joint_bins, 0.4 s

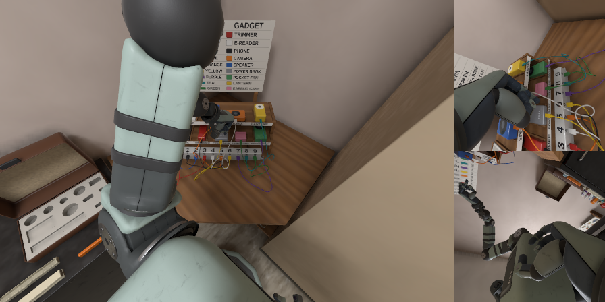R joints -15 49 120 112 18 -69 31, 151 -53 982, 33 26 91, -35 93 -14, 14, tips 15 21 91, 14 58 92, 6 36 62, -9 34 55. L joints 152 -4 -45 128 -46 4 -35, 442 329 1077, 5 8 -100, -98 21 -3, 0, tips 17 -37 68, 15 -37 104, 5 -37 62, -8 -34 55. Torso joints 783. Base. Head 39 52. Camera 110 48 1510, 48 39 -78, 64 -77 0

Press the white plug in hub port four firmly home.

128 128 128 128 128 128 128 44 128 128 128 128 128 128 128 128 128 128 128 128 132 128 131 119 119 112 109 0 128 128 128 128 128 128 128 128 128 128 128 128 128 128 128 128 128 128
